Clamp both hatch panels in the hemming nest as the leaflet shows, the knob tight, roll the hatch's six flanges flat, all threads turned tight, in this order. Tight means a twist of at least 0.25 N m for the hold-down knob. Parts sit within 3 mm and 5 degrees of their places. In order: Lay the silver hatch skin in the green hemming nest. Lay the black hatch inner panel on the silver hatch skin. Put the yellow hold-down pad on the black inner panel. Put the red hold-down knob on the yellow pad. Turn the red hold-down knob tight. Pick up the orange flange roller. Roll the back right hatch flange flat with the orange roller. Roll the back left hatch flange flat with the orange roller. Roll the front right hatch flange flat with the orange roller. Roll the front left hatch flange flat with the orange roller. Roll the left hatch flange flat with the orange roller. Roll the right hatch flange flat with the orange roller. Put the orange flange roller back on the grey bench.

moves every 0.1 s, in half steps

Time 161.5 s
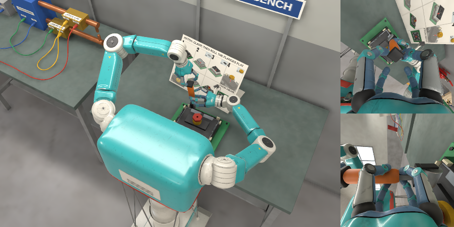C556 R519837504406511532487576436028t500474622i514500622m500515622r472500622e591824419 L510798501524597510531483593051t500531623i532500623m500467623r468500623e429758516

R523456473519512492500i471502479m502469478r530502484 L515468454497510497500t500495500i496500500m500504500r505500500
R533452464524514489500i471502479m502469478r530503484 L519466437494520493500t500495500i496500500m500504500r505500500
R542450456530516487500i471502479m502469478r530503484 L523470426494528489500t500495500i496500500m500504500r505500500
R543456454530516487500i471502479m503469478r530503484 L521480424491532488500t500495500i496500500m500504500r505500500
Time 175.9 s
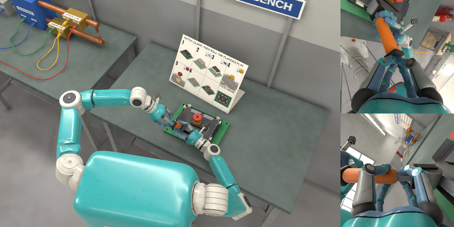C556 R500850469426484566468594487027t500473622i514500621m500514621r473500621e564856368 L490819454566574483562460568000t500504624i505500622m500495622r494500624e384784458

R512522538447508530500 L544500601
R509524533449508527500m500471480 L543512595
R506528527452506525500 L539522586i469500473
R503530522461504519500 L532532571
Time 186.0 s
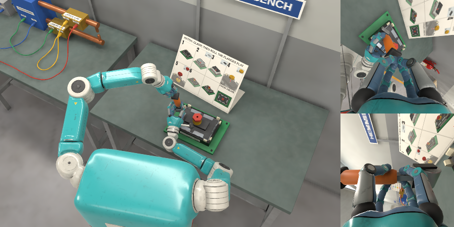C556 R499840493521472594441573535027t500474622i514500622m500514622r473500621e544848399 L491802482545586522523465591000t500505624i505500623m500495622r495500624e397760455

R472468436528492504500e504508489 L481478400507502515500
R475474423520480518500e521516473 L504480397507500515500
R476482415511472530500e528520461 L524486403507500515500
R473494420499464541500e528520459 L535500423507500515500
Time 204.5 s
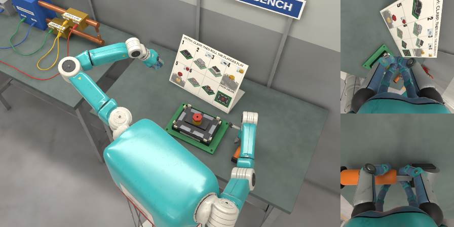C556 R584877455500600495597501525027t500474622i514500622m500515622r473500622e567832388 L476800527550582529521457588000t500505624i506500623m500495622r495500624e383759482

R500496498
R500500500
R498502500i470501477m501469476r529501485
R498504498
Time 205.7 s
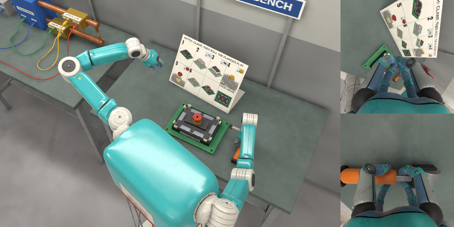C556 R584879455501600496597500525027t500474622i514500621m500515622r473500622e566833387 L476800527550582529521457588000t500505624i506500623m500495622r495500624e383759482

hold
Ri470501478m501469477r529501485
R500498500t500520491i473501481m501472480r527501487
Rt500509497i486501493m500486493r513501496
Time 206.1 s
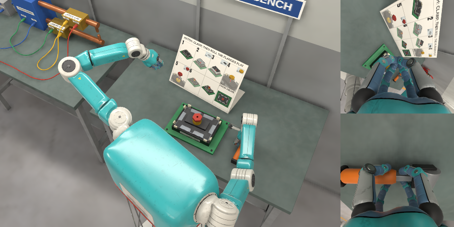C556 R584879455501600496597500525027t500474622i514500621m500515622r473500622e566833387 L476800527550582529521457588000t500505624i506500623m500495622r495500624e383759482

Rt500499500i500500501m500500501r500500501
R498498498t500498500i501500500m500501500r499500500
Rt500497500i502500500m500502500r498500500
Rt500497500i503500499m500503499r497500499
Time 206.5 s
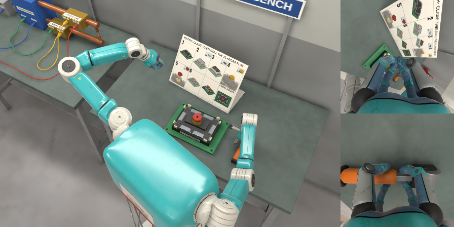C556 R584879455501600496597500525033t500471622i516500622m500517623r470500623e566833387 L476800527550582529521456588000t500505624i506500623m500495622r495500624e383759482

Rt500490500i517500500m500516499r490500499
Rt500486500i526500500m500525499r485500500
Rt500491501i527500500m500527499r488500501
Rt500498501i513500501m500521499r496500501
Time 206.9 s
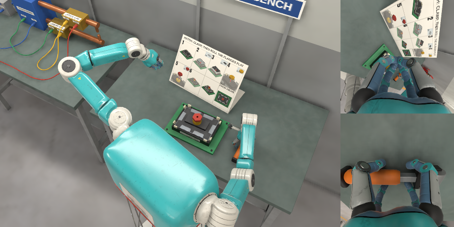C556 R584879455501600496597500525065t500459623i537500623m500537622r458500623e566833387 L476800527550582529521457588000t500505624i506500623m500495622r495500624e383759482

Rt500502500i502500500m500505500r503500500
Rm500496501r504500500
Ri497500500
hold
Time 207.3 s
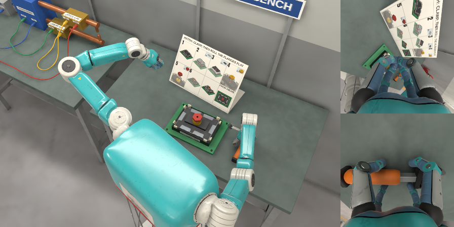C556 R584879455501600496597500525067t500461623i540500623m500541623r460500623e566833387 L476800527550582529521457588000t500505624i506500623m500495622r495500624e383759482

hold
R500488498
R500476498 Lt500482486i475500480m500522482r527500477
R500460498502500502500 Lt500505497i501500496m500497497r501500494
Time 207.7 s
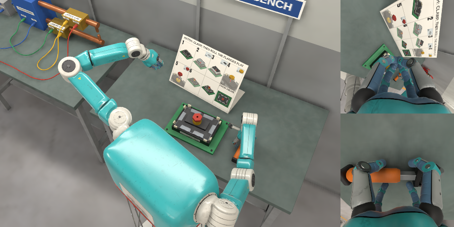C556 R584878455501600496597500525066t500461623i539500623m500540623r461500623e567833387 L476800527550582529521457588000t500505624i506500623m500495622r495500624e383759482

R500446498508500500500 Lt500531501i526500500m500476501r476500499
R500432498520500500500 Lt500534501i531500501m500464502r465500500
R499422496531500500500 Lt500527501i532500502
R501416494545500499500 Lt500514499r479500500
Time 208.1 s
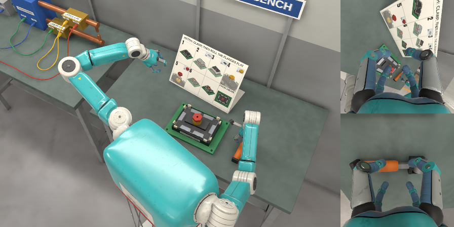C556 R584864455501599510597497525066t500461623i539500623m500540623r461500623e568836384 L476800527550582529521457588056t500536624i531500623m500467623r468500624e383759482

R500416492555500498500
R500426492555500498500
R499436494549500500500
R499454496537500500500
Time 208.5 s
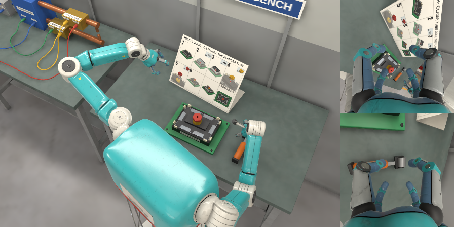C556 R584848455502588547597486522066t500461623i539500623m500540623r461500623e567844374 L476800526550582529521457588070t500542624i541500623m500459623r459500623e383759482

R500470498522500499500
R500484500510500500500
hold
hold
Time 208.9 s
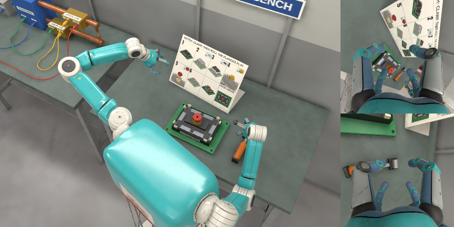C556 R584844455502582557597484520066t500461623i539500623m500540623r461500623e566846372 L476800527550582529521457588070t500542624i542500623m500458623r458500623e383759482

hold
hold
hold
L500498500
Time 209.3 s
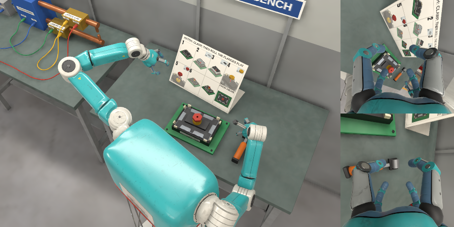C556 R584844455502583556597484520066t500461623i539500623m500540623r461500623e566846372 L476800527550582529521457588070t500542624i542500623m500458623r458500623e383759482

hold
hold
R498498498
hold
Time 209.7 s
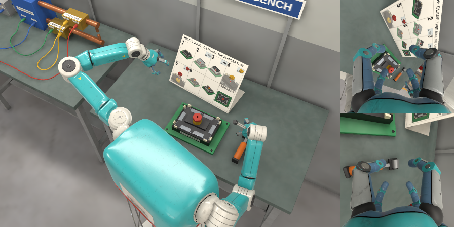C556 R584844455502583556597484520066t500461623i539500623m500540623r461500623e566846372 L476800527550582529521457588070t500542624i542500623m500458623r458500623e383759483

hold
R500496500
hold
hold
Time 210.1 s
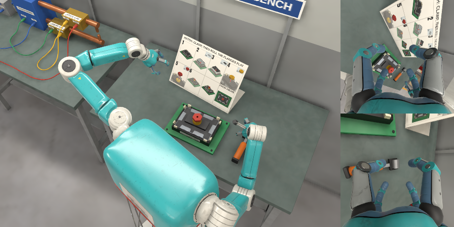C556 R584844455502583556597484520066t500461623i539500623m500540623r461500623e566846372 L476800527550582529521457588070t500542624i542500623m500458623r458500623e383759483

hold
hold
hold
hold
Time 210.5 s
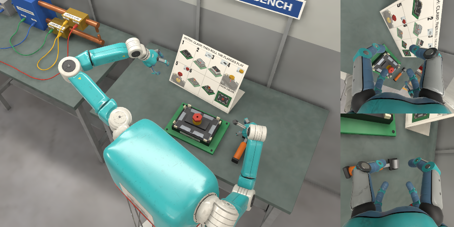C556 R584844455502583556597484520066t500461623i539500623m500540623r461500623e566846372 L476800527550582529521457588070t500542624i542500623m500458623r458500623e383759483

hold
hold
hold
hold
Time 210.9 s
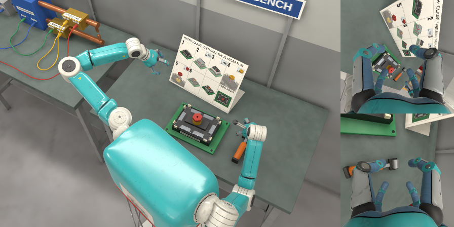C556 R584844455502583556597484520066t500461623i539500623m500540623r461500623e566846372 L476800527550582529521457588070t500542624i542500623m500458623r458500623e383759483

done
